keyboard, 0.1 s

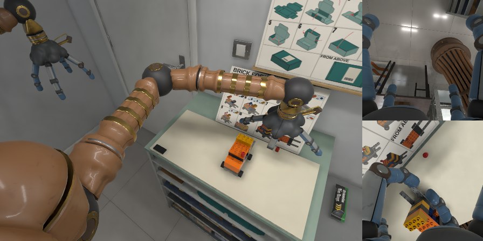R 333 612 470, 14 97 20, -59 24 -77, 23, tips 0 -22 162, 146 0 157, 0 21 163, -146 0 157. L -550 413 689, 0 100 0, 96 0 29, 195, tips 0 110 179, 110 0 179, 0 -110 179, -110 0 179. Base. Camera 748, -6 71 70, 100 9 0

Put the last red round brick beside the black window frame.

R> d12 f19 w6 i1 l1
